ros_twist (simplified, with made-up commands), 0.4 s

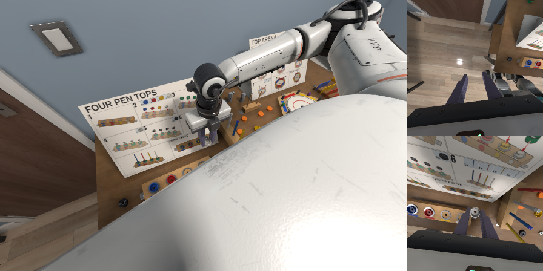R 346 -206 108, 0 0 -100, -12 -99 0, 29. L 342 409 309, 0 0 -100, 11 -99 0, 44. Base. Head -34 57. Camera 128 -40 558, 45 -31 -83, -57 -82 0

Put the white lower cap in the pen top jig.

right_twist: {linear: {x: 0.000, y: 0.000, z: 0.000}, angular: {x: 0.00, y: 0.00, z: 0.00}}
right_gripper: {position: 0.000}
left_twist: {linear: {x: 0.000, y: 0.001, z: 0.000}, angular: {x: 0.00, y: 0.00, z: 0.00}}
left_gripper: {position: 0.044}
cmd_vel: {linear: {x: 0.000, y: 0.000}, angular: {z: -0.381}}
head: {pan: 0.00, tilt: 0.00}
